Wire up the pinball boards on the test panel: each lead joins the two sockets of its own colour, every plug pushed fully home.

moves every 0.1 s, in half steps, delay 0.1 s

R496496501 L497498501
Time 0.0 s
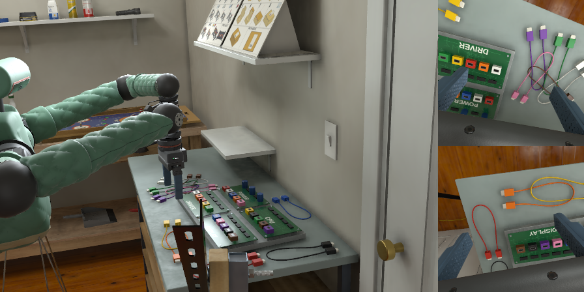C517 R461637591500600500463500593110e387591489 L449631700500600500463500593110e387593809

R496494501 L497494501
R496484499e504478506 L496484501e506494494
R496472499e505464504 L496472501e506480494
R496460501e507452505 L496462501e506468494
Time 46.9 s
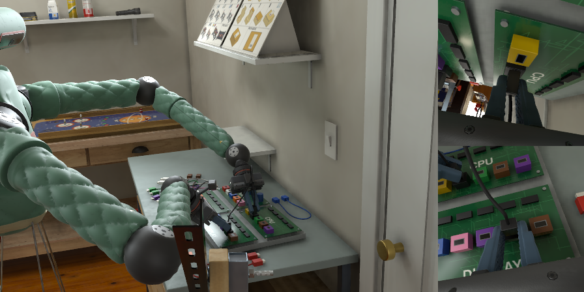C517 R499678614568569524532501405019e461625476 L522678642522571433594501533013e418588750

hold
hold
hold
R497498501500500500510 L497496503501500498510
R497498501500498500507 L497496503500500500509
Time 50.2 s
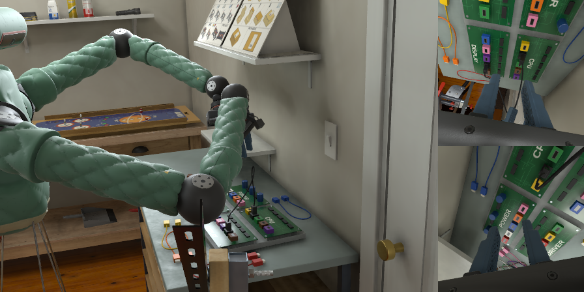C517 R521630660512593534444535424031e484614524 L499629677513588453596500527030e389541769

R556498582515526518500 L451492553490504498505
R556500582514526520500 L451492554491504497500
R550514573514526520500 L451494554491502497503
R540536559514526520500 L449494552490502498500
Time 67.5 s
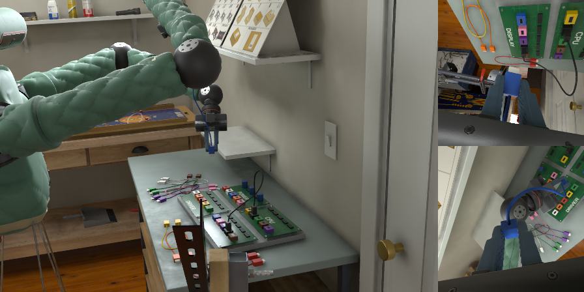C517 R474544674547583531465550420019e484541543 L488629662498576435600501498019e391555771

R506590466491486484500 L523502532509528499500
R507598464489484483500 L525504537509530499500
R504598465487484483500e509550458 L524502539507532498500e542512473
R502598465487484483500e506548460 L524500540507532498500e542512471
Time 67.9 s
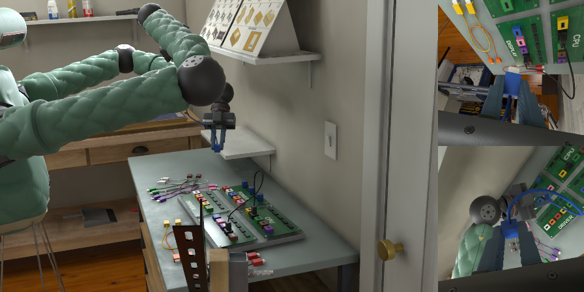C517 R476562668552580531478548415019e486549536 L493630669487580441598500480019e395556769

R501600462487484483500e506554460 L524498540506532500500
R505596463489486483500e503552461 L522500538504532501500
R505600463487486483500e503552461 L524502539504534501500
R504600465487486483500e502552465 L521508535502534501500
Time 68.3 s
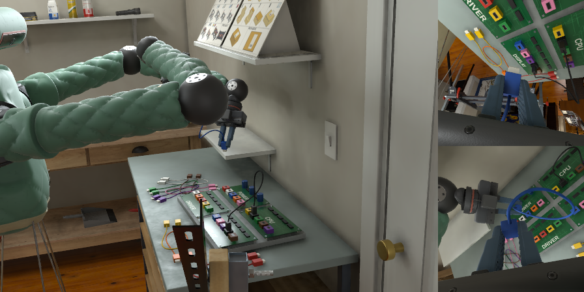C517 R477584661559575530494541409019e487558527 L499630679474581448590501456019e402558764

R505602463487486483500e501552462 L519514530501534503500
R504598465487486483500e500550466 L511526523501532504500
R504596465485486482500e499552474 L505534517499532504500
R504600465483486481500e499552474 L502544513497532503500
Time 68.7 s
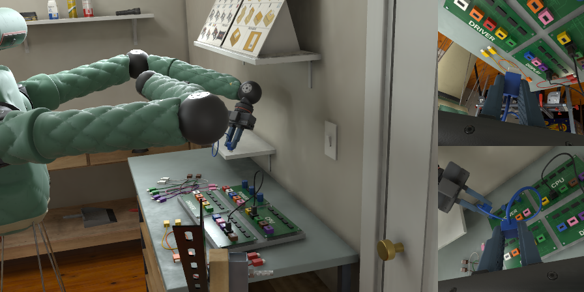C517 R479607653565570530509532406019e487567520 L503634685460581457576503435019e410562758

R504600465485486484500e495548477 L500544511496532505500
R503602467485488484500 L500546511495532507500
R505602470485488482500e498550489 L500544511494532506500
R503604474483488481500 L500548511493530508500
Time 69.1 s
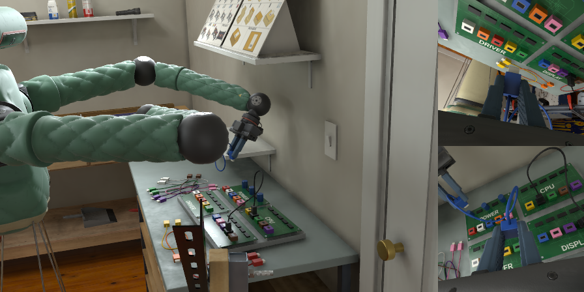C517 R480629646571564529523518404019e486577515 L504644688447578466558503418019e417568751

R504598478485488484500e498548495 L500546511493528508500
R505600481486490486500e499546497 L498548510494526506500
R509596488489494490500e500546506 L496554505494520506500
R511582498e507504528 L497558503497510503500
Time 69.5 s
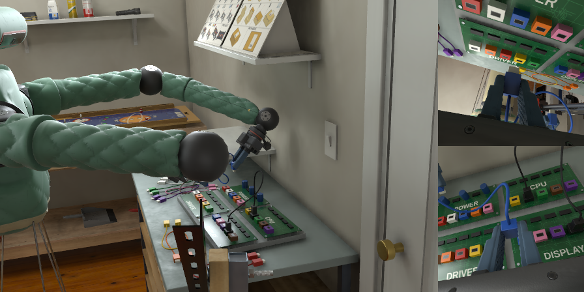C517 R482653641576558528533503406019e486587514 L505655691436573474539501408019e423577744

R517568506499498497500e519432564 L495558502499504502500
R522556510e516412580 L493556502500502500500
R524542511e509436569 L491550501
R518526509e505464544 L494532500
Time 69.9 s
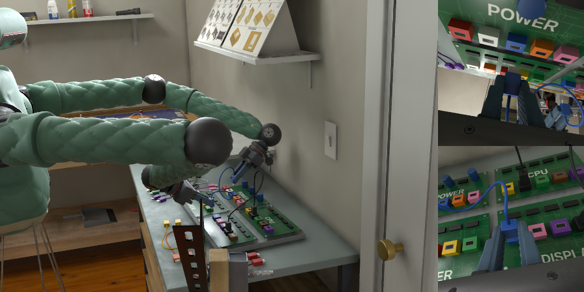C517 R487671641578556528534500406019e489576528 L504670691433571476533500406019e426587740

R513512505e503486522 L494518498
R506504500e501500509
Re501506504
hold
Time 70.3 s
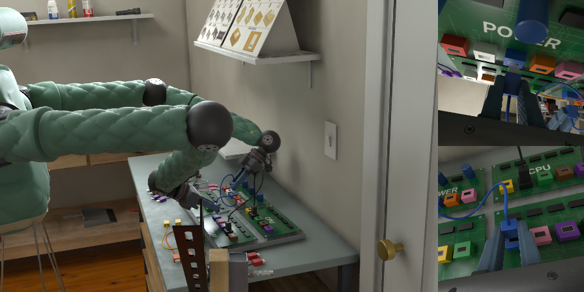C517 R490674642577557528534500406019e489573530 L503674691433571477534500406019e426588740

hold
hold
hold
R497496503
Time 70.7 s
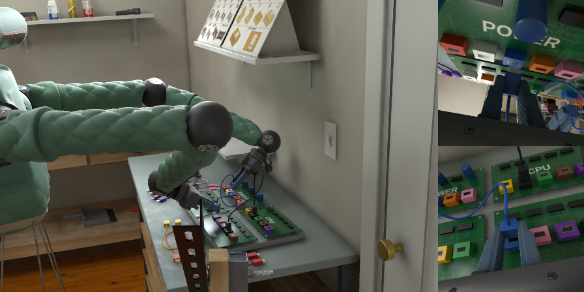C517 R490674642577557528534500406019e489573531 L503674691433571476534500406019e426588740

R497498503 L495496502
hold
R496498501
hold
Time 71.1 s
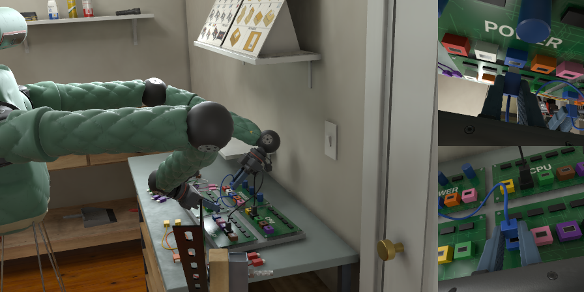C517 R490674643577557528534500406019e489573531 L503674691434571476534500406019e426588741

L498498499
hold
R496500499498500499500 L496500499499500502500
R496502499 L496502499
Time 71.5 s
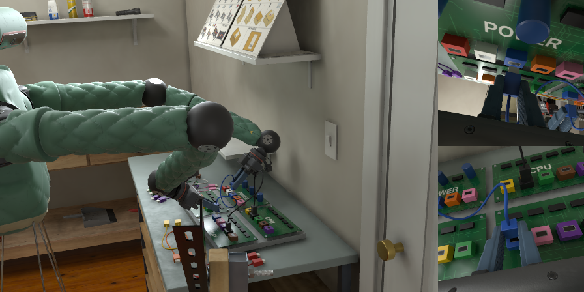C517 R490674643577557528534499406019e489574531 L503674691433570476534500406019e426588740

R496504501498500499500e502500513 L496504499497502501500
R496506501e502494518 L496504501
R496506499e501492522 L496508501499500502500
R498506499e501490520 L497508501
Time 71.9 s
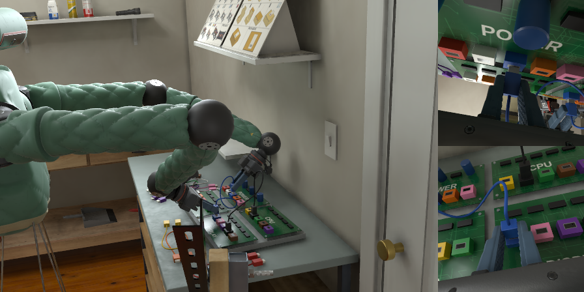C517 R489676643578557527534499406019e489572534 L503676691432569476533499406019e426590740

R498510499e501494520 L496508499
Re501498515 L496508499
R497508501
hold
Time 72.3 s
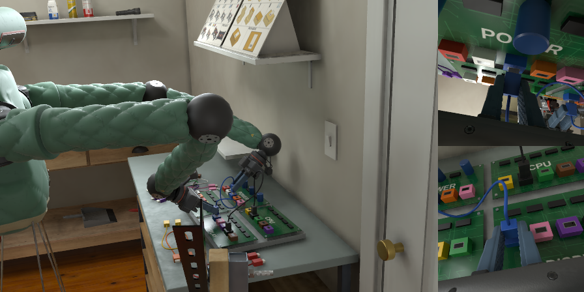C517 R489676643578556527534498406019e489570537 L503676691432569476533500406019e427591738

hold
hold
R497508501e501498509 L496508499
R497512501e501496515 L496512499
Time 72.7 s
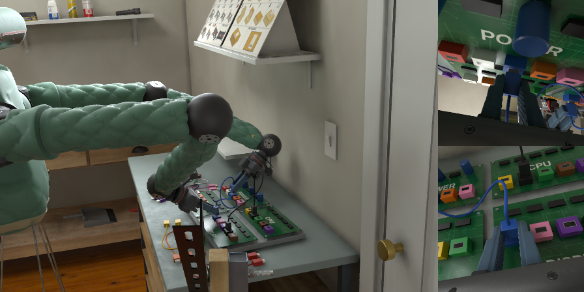C517 R489677643578556527534498406019e490570537 L503676691431569476533500406019e427591738

R497518501e500496523 L496518499
R497522501e501490528 L496524499
R497522501e500492523 L496526499
R497522501e500498517 L496526499
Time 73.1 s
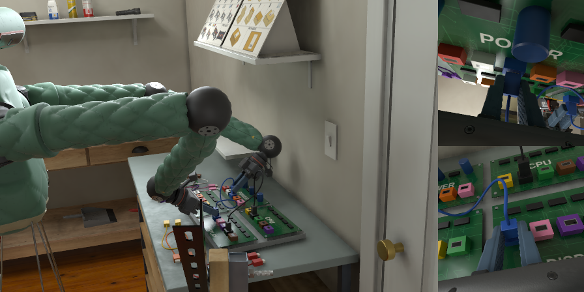C517 R489678643579555528534499406019e490567542 L503678691431568476533500406019e428592737

Re501502515
R499520502 L496520499
R497512501 L496512499
R497502501 L496502499
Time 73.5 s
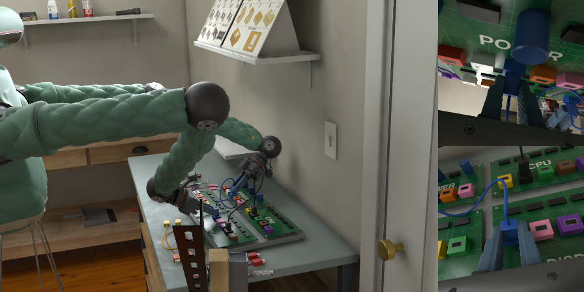C517 R489678643579555528534499406019e489565544 L503678691431568476533500406019e428593737

L494500498
R497500501
hold
hold
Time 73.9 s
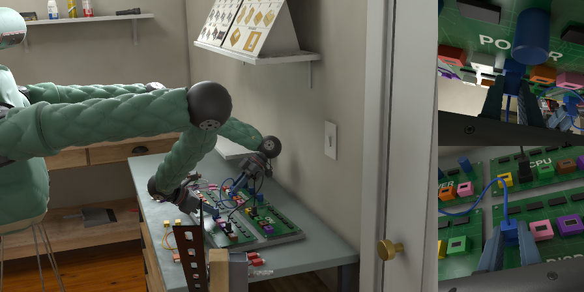C517 R489678643578557527534498406019e489564543 L503678691431568476533500406019e427592738

R496496499500500500500 L494494498500500500500
hold
hold
hold
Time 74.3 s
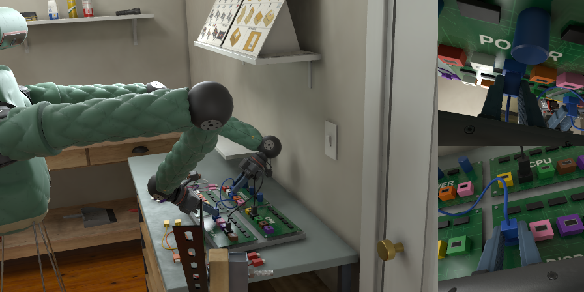C517 R489678643578557527534498406019e489563543 L503678691431569476533500406019e427591739

L494494498500500500500
hold
hold
hold
R496496499500500500510 L494494498499500502510
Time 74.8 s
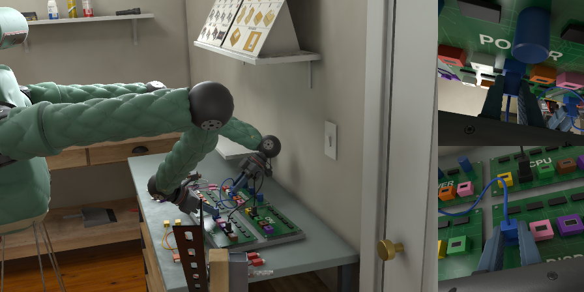C517 R489678643577557527534498406019e489563543 L503678691432569476533500406019e426591739

R496496499500500500507 L494494498499500502507
hold
hold
R498500499 L500500500
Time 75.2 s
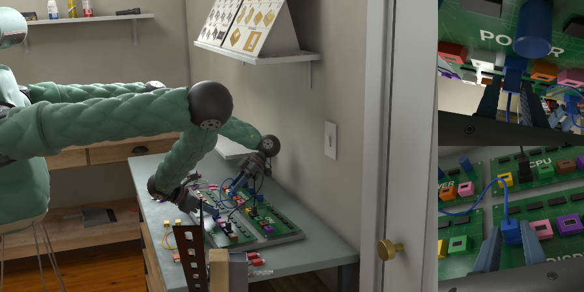C517 R489677643577557527534498406026e489563543 L502677691432569476533500406026e426590740

R496500499 L502496501
R491494497 L504484501501500498500
R479480493 L506458502501500496500
R468466488e498486495 L506436502500502494500
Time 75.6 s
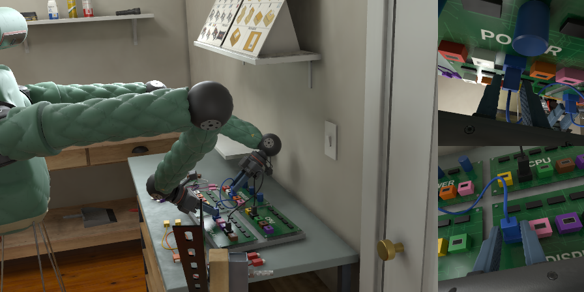C517 R487676642577557527534498406026e489563542 L504673692432570476533500406026e426589740

R462454488501500503500e496476488 L506420502502504484500
R462444488500502506500e495466479 L506414502502506475500
R472440490499504515500e491454471 L505410504503508469500
R481438493498506523500e488446464 L506412502503510467500
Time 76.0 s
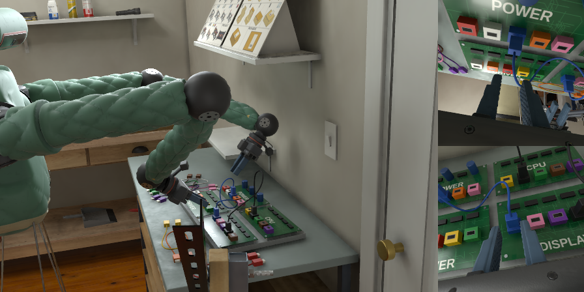C517 R480667640575560527533500406026e488557540 L505658692442579479529497404026e423579745

R489436496498508529500e484442456 L507410505506512466500
R491436497499510532500e481446453 L502414507507512469503
R491436497497510531500e481448459 L485422518504512478500
R491436497497510531500e480450461 L466434535505512487500
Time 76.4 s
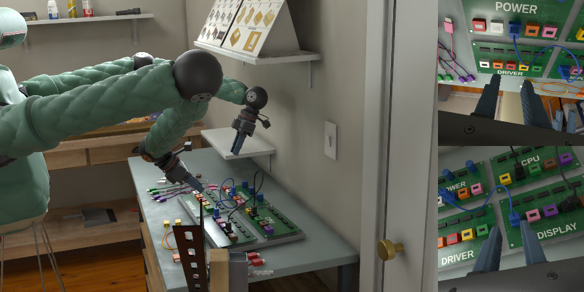C517 R478653639562575522527506404026e484544531 L506640694461591487519494402029e415563752

R490434498497510531500e479454465 L444450554505512498500
R492438499497510531500e482464468 L429468568504510508500
R497442503500510530500e485476471 L420482573502510511500
R499452508502512530500 L418494575502512511500
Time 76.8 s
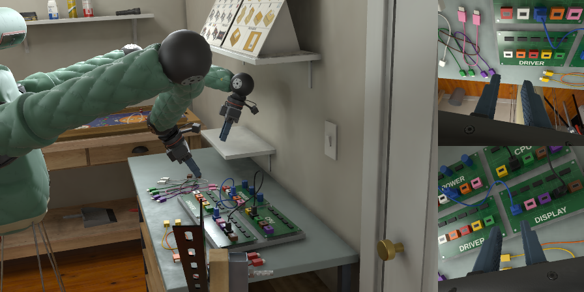C517 R476638639542589516516510402026e478531521 L492630708460591494510497401029e400555765

R505464515506512530500 L418502575502512511500
R510472519509510529500 L423510572502510511500
R514480520511512527500 L425526567504510512500e462514529
R517484523511512527505 L426540565504512512500e468518525
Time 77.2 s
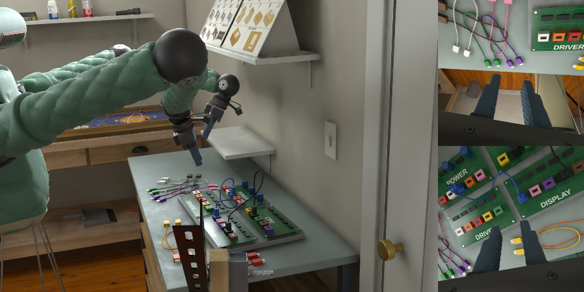C517 R479632643523595519504518402026e478533515 L475634725452588499502500400029e387557775

R518486526511512529500 L428548563502512511500e468528525
R518490528509512529509 L430552564502510511500e471530521
R518492528509512529500 L430550564502510511500e472528520
R518492528509512529503 L431548562502510511500e474530518
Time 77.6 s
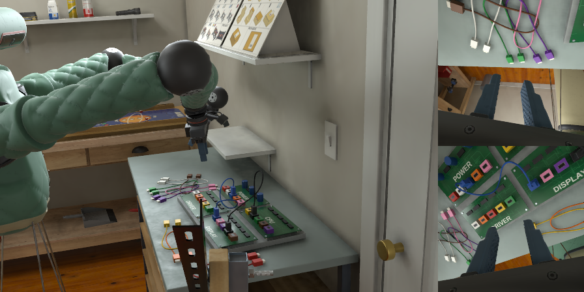C517 R483630649506597524492524403035e479537515 L461644738446584504494501400029e379560780

R518492526507512528500 L431550560502510511500e475528516
R520492526506512530504 L429552562502510511500
R520492528506512530500 L430552560502510511500
R518492528506512530504 L434552559502510513500
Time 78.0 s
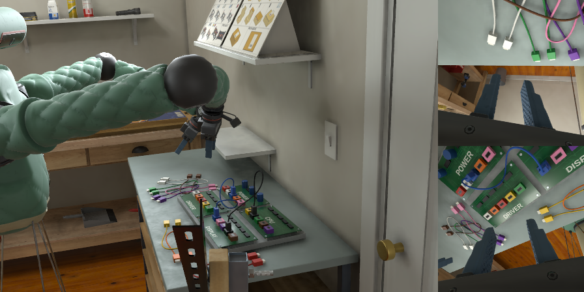C517 R488628657484594530476525406042e483547517 L444658754438578510485501401029e366566787

R518492526504512529500 L440558555502510513500
R518490526504510529503 L446566549500508511500e499528502
R518492526504510529500e515544535 L457568538501508509500
R517492523503510527500e514538537 L470564525502506507500
